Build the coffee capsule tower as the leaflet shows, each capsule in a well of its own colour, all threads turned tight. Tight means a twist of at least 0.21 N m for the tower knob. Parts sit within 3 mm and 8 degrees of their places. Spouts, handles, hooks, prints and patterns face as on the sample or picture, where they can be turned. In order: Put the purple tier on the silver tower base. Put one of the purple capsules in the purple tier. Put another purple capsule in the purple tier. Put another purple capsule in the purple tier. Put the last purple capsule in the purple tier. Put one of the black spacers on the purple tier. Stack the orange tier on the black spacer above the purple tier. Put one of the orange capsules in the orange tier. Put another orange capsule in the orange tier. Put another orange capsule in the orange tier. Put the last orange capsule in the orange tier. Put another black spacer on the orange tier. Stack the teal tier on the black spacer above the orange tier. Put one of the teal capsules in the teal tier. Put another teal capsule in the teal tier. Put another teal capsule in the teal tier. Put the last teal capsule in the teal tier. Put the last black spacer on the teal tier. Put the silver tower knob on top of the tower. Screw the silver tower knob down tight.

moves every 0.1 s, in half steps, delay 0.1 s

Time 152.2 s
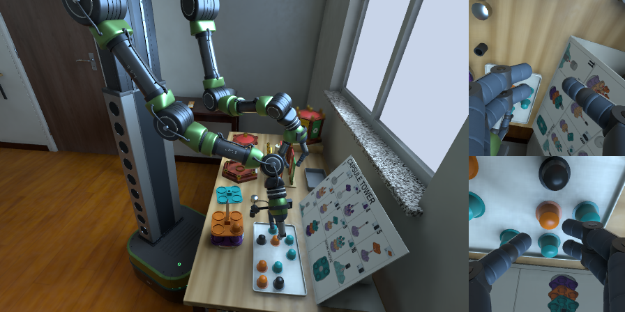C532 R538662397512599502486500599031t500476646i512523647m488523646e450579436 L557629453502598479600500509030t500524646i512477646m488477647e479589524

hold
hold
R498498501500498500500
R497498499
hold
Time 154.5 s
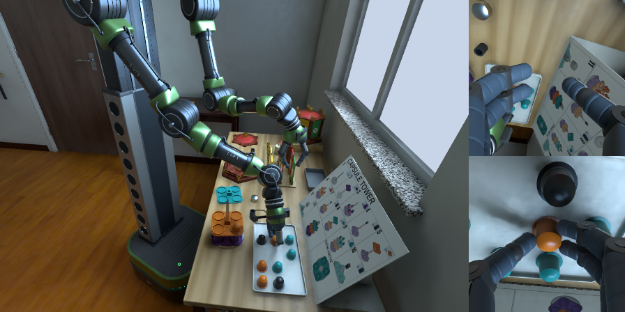C532 R538672397512599502485500599020t500481646i512518647m488519647e455575434 L557629453502598479600500509030t500524646i512477646m488477647e479589524

Rt500503499i500499499
Rt500506497i500497498m500496498
hold
R498492501t500505498m500496499
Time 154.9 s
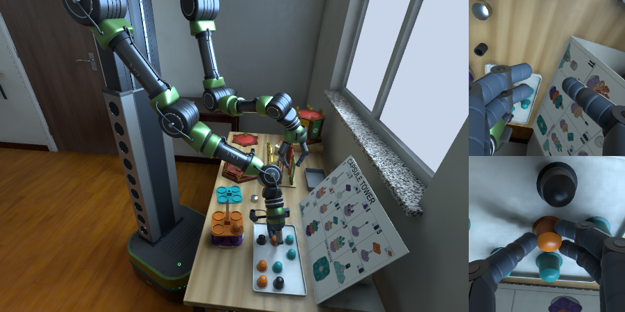C532 R538672397512599502485500599018t500483646i512516647m488519647e455576434 L557629453502598479600500509030t500524646i512477646m488477647e479589524

R498480501t500504499
R490460501
R477436501
R454416502502498499500
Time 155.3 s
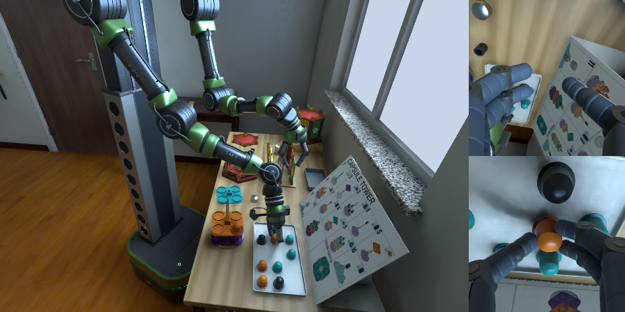C532 R537668397512599502486500599018t500483646i512516647m488519647e452577435 L558629453502598479600500509030t500524646i512477646m488477647e479589524

R428404505506494498500
R409402511508492498500t500505498i500496499m500495498
R396404517508492498500t500506498
R395410532506492498500
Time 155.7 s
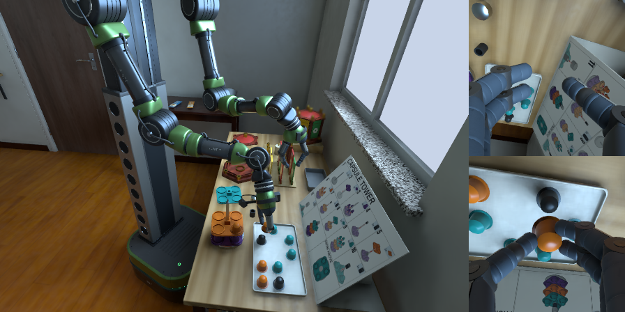C532 R526653398513599505483498598018t500483645i512516647m488518647e436586438 L557629453502598479600500509030t500524646i512477646m488477647e479589524

R398416548m500495499
R404422567
R412426584500500500500
R411434588498502501500
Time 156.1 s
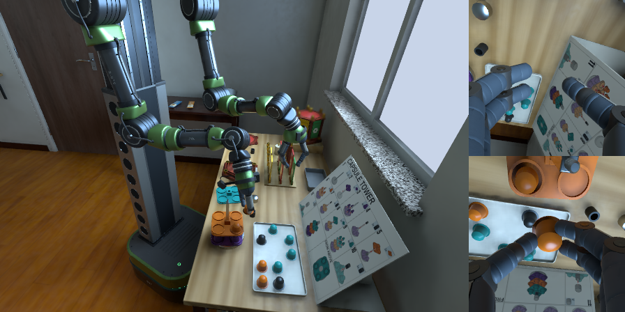C532 R510640406514599507480496598018t500483645i512516647m488519647e418591444 L557629453502598479600500509030t500524646i512477646m488477647e479589524

R405446584496504501500
R398474561495506504500
R396514524495508504500
R415552490
